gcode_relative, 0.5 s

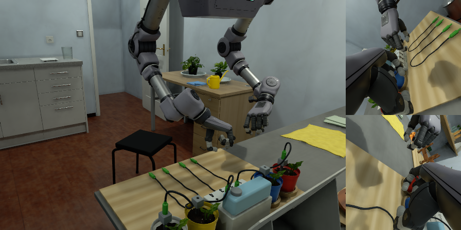R 154 -96 124, 31 -2 -95, 37 93 10, 19, tips 15 23 109, 23 70 109, 5 43 74, -11 40 66, -27 38 59. L 158 81 145, 29 -16 -95, -15 97 -21, 19, tips 15 -23 108, 23 -70 109, 5 -43 74, -11 -40 66, -27 -38 59. Base. Camera 724 -720 541, -77 55 -32, 57 82 1

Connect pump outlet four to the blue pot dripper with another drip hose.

T1 G91 G1 X-57.9 Y35.8 Z-19.9 A1.3 B19.6 C3.2 S18.8
T2 G91 G1 X-59.3 Y15.3 Z-30.3 A4.4 B19.3 C1.6 S18.6
